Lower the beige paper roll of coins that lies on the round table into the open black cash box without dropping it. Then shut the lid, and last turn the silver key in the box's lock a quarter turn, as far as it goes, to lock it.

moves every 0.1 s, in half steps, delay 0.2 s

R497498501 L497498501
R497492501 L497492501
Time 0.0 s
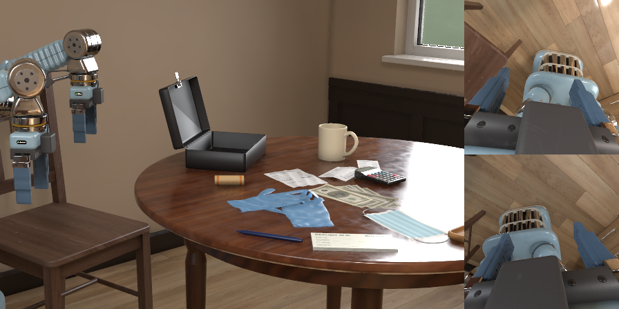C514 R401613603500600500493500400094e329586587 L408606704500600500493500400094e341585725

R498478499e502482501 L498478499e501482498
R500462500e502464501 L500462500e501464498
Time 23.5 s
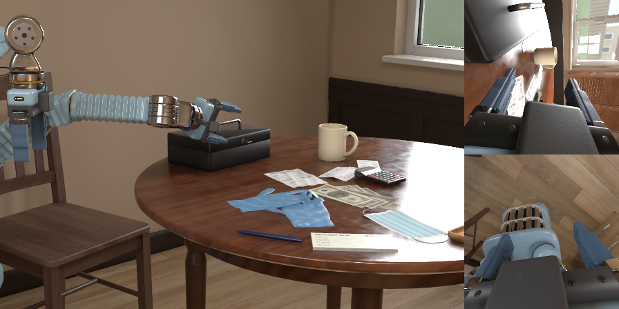C514 R401592603500600500493500400094e329565587 L500599720569525568536407497078e380591691

L520508542491496474500e518532483
L508500527494498484500e514526471
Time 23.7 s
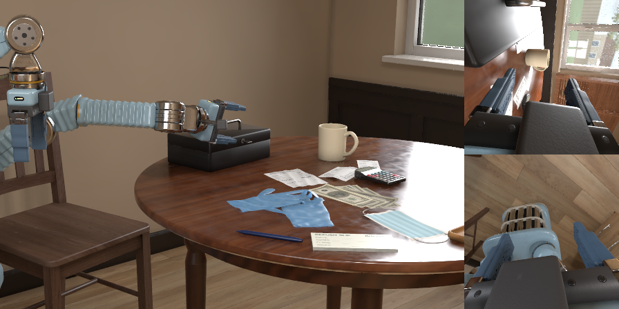C514 R401592603500600500493500400094e329565587 L504599724570519569524403502078e383594691

hold
L497492501
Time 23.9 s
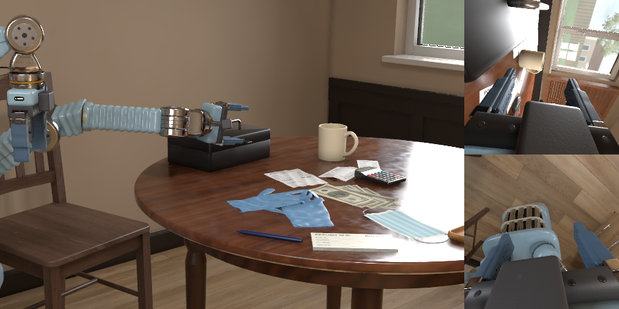C514 R401592603500600500493500400094e329565587 L506601729570515570515401506078e385597691

hold
hold
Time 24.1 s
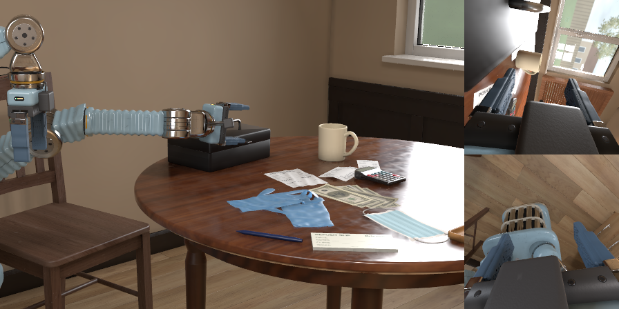C514 R401592603500600500493500400094e329565587 L507600730571513569511401507078e385598688

L511496517501500498500
L523496530
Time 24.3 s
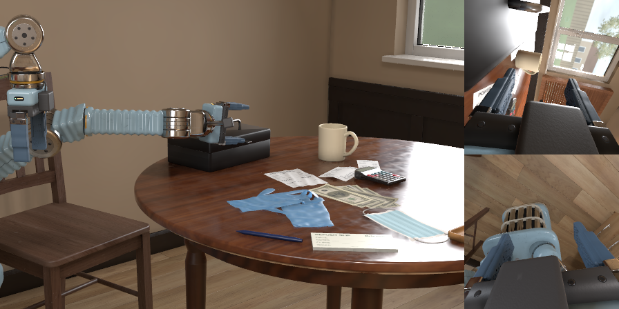C514 R401592603500600500493500400094e329565587 L507600730571513569511401507078e385598688

L529498536
L524498528
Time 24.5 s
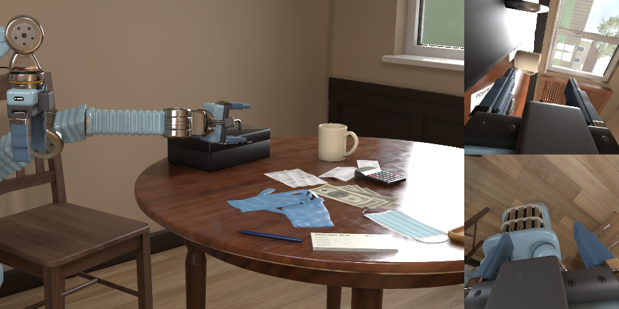C514 R401592603500600500493500400094e329565587 L508600732571512570511401507078e386599689

L514500519
L505504511
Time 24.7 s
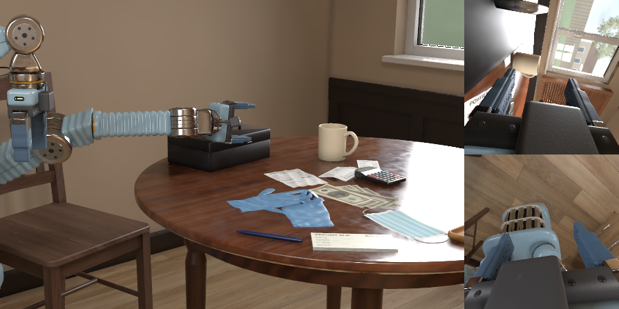C514 R401592603500600500493500400094e329565587 L511600735571512570511401507078e390603693

L499506502
L497510501
